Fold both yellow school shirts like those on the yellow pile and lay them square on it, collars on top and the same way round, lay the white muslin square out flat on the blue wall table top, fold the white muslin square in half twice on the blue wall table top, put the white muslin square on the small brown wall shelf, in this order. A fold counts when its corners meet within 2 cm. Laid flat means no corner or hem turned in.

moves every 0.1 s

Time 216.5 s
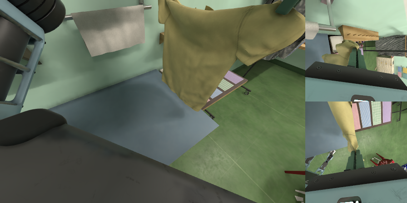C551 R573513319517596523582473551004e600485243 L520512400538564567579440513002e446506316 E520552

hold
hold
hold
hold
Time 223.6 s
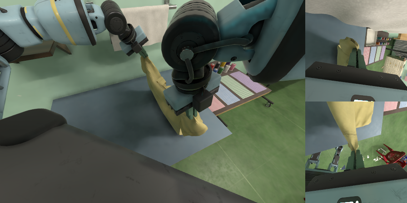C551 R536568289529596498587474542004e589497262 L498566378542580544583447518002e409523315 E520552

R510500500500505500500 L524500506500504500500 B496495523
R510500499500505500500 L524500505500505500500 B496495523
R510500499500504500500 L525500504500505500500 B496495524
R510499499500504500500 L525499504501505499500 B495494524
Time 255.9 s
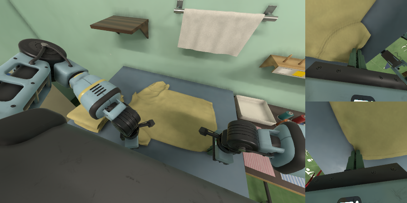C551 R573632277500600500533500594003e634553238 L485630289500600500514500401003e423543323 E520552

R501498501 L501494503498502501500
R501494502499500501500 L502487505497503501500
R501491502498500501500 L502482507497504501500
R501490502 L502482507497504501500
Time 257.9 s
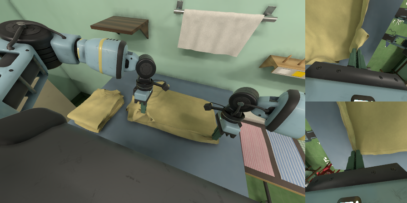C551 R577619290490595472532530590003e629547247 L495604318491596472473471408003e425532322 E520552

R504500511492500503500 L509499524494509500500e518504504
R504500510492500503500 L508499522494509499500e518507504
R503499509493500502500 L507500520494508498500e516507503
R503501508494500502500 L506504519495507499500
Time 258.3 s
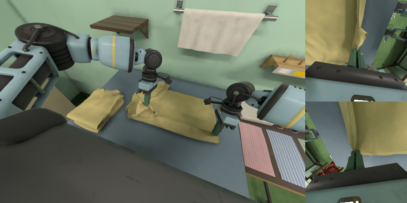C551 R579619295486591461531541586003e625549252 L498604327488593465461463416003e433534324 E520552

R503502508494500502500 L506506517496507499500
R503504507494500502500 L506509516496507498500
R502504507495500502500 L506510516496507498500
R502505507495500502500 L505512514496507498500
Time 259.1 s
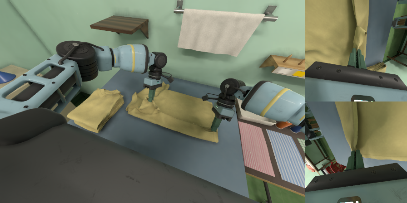C551 R581623300481582447528557578003e616554260 L503613340484588455444455431003e448545325 E520552

R501505505497500501500 L504512510498504498500
R501505505497500501500 L504512510498504499500
R502506505496500501500 L504513509497505499500
R502506504496500501500 L503513509497505498500
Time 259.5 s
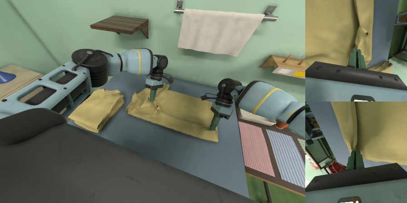C551 R582625303479579442527561574003e612557263 L504618344483586452438453437003e455550324 E520552

R501506504496500502500 L502514508498504498500
R501505503497500501500 L501513507498504499500
R501504502 L501508503
L501503501
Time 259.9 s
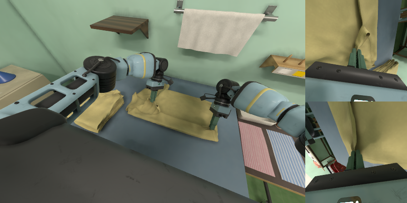C551 R582627304479577440526564572003e608559266 L505622346482585451435453441003e461555322 E520552

R500500500 L500500500500500500500
hold
hold
hold
R501502501 L501504504
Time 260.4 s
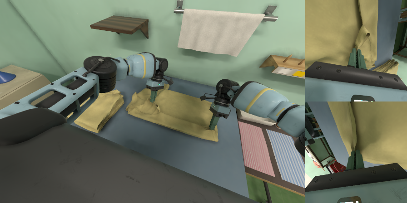C551 R582627304479577440526564572003e608559266 L505622347482585451435452441003e461555322 E520552

R501504502 L502508507501500500500
R501505503 L503509507
R501504503 L503507507502500499500
R501502502 L502505505
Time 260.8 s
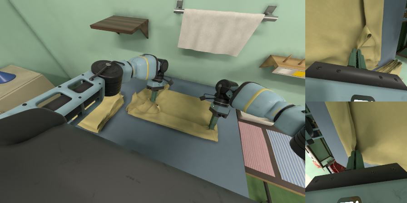C551 R582628305479577440526564572003e606560267 L506626349483586452435454440003e466558320 E520552

R500501502500500500510 L501503504502500499510
R500500502502500500506 L501501503502501500506
R500499501504500499509 L501500503501500500504
R501497501505500498500 L501500502501500500500
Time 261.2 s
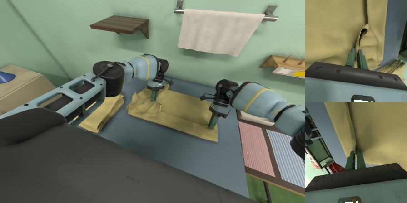C551 R583629306479579442526562574009e607560266 L507626351483587454434455439016e468558319 E520552

R501498502505500498500 L501500502502500499500
R501499504505500498500 L501500505504500498500
R502499506505500498500 L502501507506500498500e491491504
R503499509505500499500 L504501509508500497500
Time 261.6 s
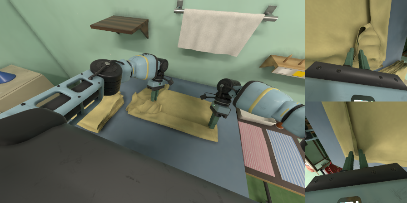C551 R583628307482584448528555579016e610558265 L507627353485590459433460437016e465556320 E520552

R504500511505500499500 L505501511508500497500
R504500513505500498500 L505501513507500497500
R505500513505500498500 L504501513507500497500
R505500512506500498500 L504501512508500497500
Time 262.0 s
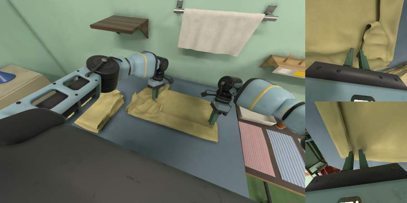C551 R585628312484588454529548582016e609556266 L509627358489595470432471433016e463554321 E520552

R504499510506500498500 L504500510508500497500
R503496509507500497500 L503497508507500498500
R503494509509500496503 L502494507507500498503
R503490508511500496500e512485494 L502490506507500497500
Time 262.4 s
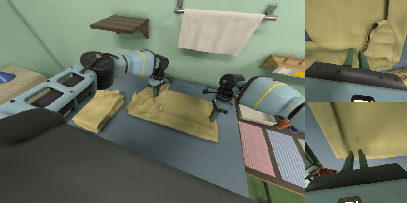C551 R587626317488593465531537587017e611554264 L511626362493598481431481430019e460551322 E520552

R503488507511500497503 L502486505506500497500
R503486507510500497500 L501484505506500498500
R503486507510500496505 L501485503506500498506
R502485508511500496500 L501484501506500498500e486483502
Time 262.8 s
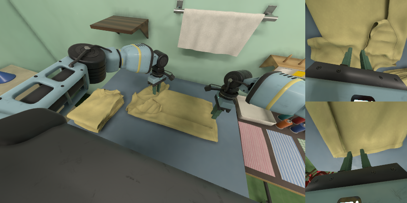C551 R588620320493598480533521592025e616548261 L511619364496599490430490429025e454546324 E520552

R503486508512500496505 L499485497506500498505e484482502
R503486508512500496500 L498486493506500498500
R503486507512500496500 L497487492505500497500
R501492504 L498491495
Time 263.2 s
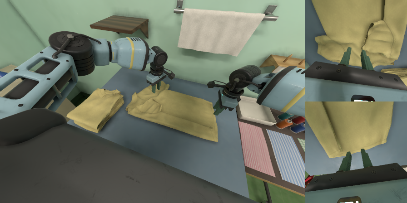C551 R589614323499600498533502594030e621543257 L510613362500600499430499429030e446539325 E520552

R500497502502500499500
hold
L500501500
hold
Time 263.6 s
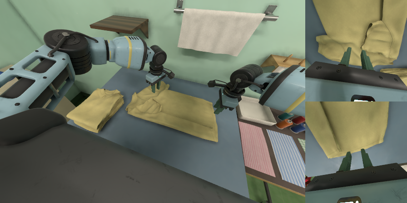C551 R589613324500600500533500594030e621542256 L510612361500600500430500429030e445538324 E520552

hold
B501501500
B503501500
B504501500
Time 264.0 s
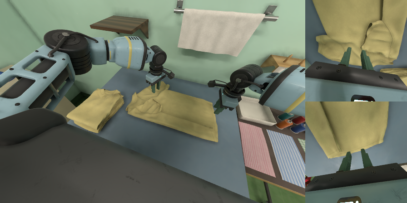C551 R589613324500600500533500594030e622542256 L510612361500600500430500429030e445538325 E520552

B505500500
B505500500
B506501500
B507501500
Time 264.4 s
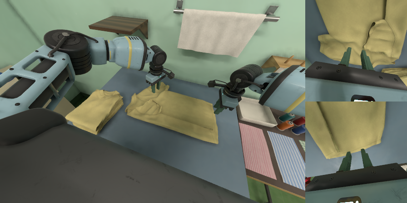C551 R589613324500600500533500594030e621542256 L510612361500600500430500428030e445538325 E520552

B508501500
B509502500
B509502500
R500500500 B509501500
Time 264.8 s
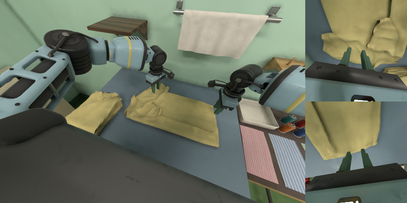C551 R589613324500600500533500594030e621542256 L510612361500600500430500429030e445538324 E520552

B510501500
B510501500
B510502501
B511502501
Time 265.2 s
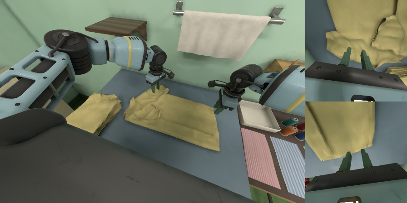C551 R589613324500600500533500594030e621542256 L510612361500600500430500429030e445538324 E520552

B511502500
B510501500
B510501500
B510501500
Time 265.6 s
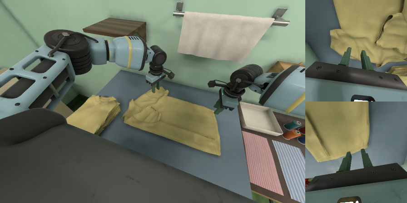C551 R589613324500600500533500594030e621542256 L510612361500600500430500429030e445538325 E520552

B509502500
B509502500
B508501500
B508501500
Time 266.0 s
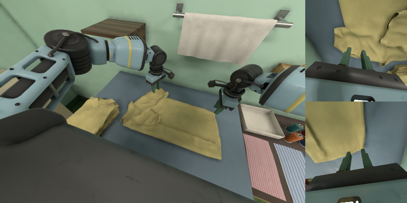C551 R589613324500600500533500594030e622542256 L510612361500600500430500429030e445538324 E520552

B507501500
B506501500
B505501500
B504501500
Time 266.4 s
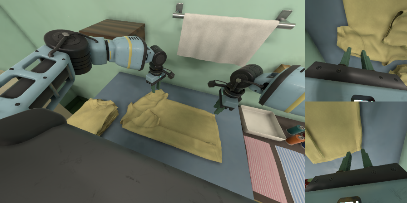C551 R589613324500600500533500594030e622542256 L510612361500600500430500429030e445538324 E520552

B503500500
hold
hold
hold
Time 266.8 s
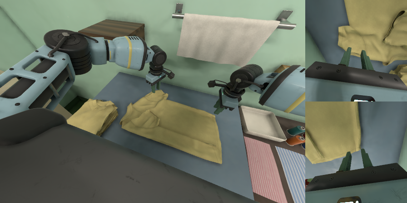C551 R589613324500600500533500594030e621542256 L510612361500600500430500429030e445538324 E520552

hold
hold
hold
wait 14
R500501500 L500501500
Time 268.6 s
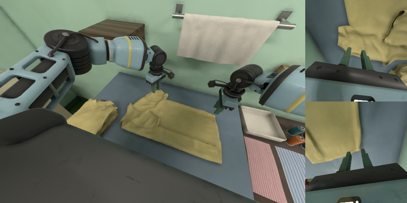C551 R589613324500600500533500594030e622542256 L510612361500600500430500429030e445538324 E520552

R501504500 L502506503
R503508501 L504512505500500500503
R503510502 L506515506
R503510502 L506514507
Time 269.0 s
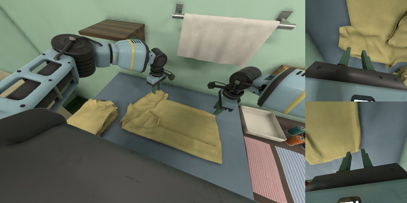C551 R590616324500600500533500594030e621544256 L512617363500600499430500428033e448541324 E520552

R503509501 L505511508501500500500
R502509501 L505509509
R502509501 L507508510
R502509501500500500497 L507508511
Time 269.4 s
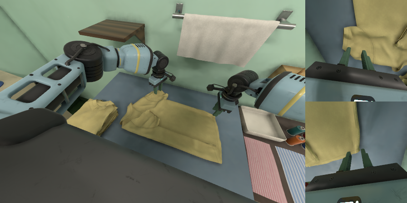C551 R591620325500600500533500594030e621546257 L514621367500600500430500428033e454546324 E520552

R502509501 L507507511
R501508502 L507505512
R501508502 L507505513
R501507501 L507504513
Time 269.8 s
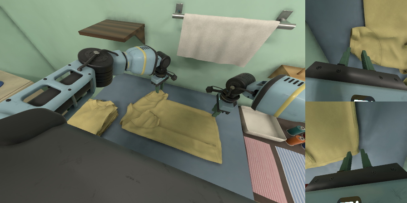C551 R592624325500600500533500594027e620548257 L517623372500600500430500428033e462550322 E520552

R501505501 L504502508
L501500503
R500500500
hold
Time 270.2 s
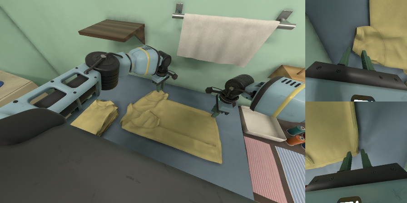C551 R592625326500600500533500594027e620549258 L518624374500600500430500428033e465551321 E520552

L500501500
R500504500 L501503500
R500508499 L501507499500500500503
R500511499 L501510499
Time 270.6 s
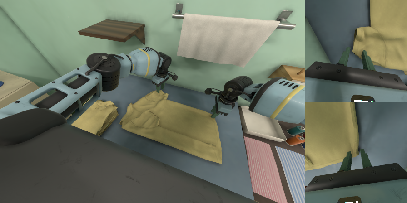C551 R592627325500600500533500594027e620549258 L519626374500600500430500428036e466552321 E520552

R500511499 L501511499
R499511499 L501509499
R500509499 L500507499
R500505500 L500505499
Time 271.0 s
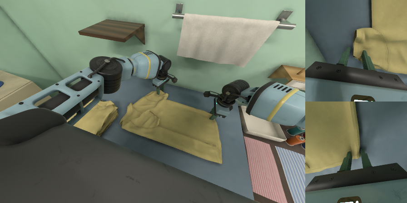C551 R592631325500600500533500594027e619552258 L519629374500600500430500428036e467555320 E520552

R500502500
hold
hold
R500502498500500500490 L499502498500500500491
R499502497500500500490 L497502496500500500482
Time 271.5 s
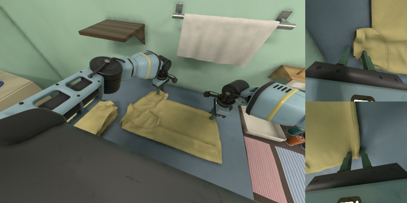C551 R592632325500600500533500594025e619552258 L519629373500600500430500428030e466555321 E520552

R499502496500500500490 L496502496e492495503
R499502497500500500491 L496502497500500500491
R499502496 L496502496
R499502496500500500495 L496502496499500500495
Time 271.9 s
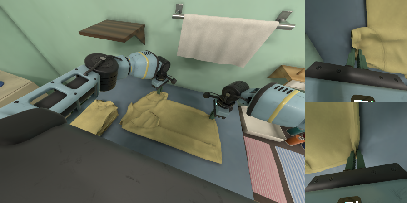C551 R591632324500600500533500594006e620552257 L517630372500600501430501429009e463553322 E520552

R499502497 L496502497
R499502498 L497502497
R500502498
hold
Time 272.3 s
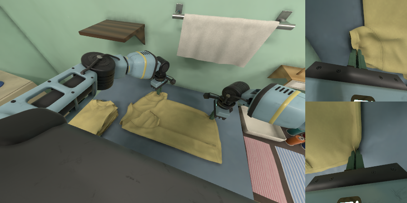C551 R591632323500600500533500594002e621552256 L516630371500600500430500429004e461552322 E520552

L499502499500500500490
hold
L500502500
L500502500
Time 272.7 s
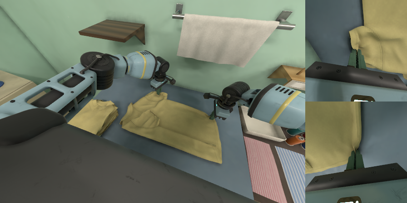C551 R591632323500600500533500594002e621552256 L516630371500600500430500429003e460552322 E520552

L500501499500499500500
R500499499500500500500 L499495498502498499500
R500495498501500500500 L498489495503497498500
R500493498502500499500 L497485493504497498500
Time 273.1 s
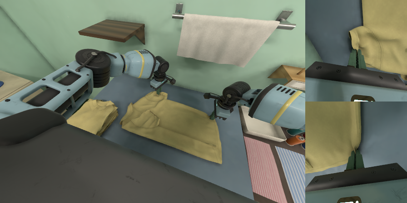C551 R591631322500600501533499594002e622551255 L516627370501600503432503427003e456550323 E520552

R499492498 L497484492504497498500
R499493498501500500500 L498485492504497498500
R499493498502500500500 L497486491504497498500e485482502
R500493497502500499500 L496486491504497498500
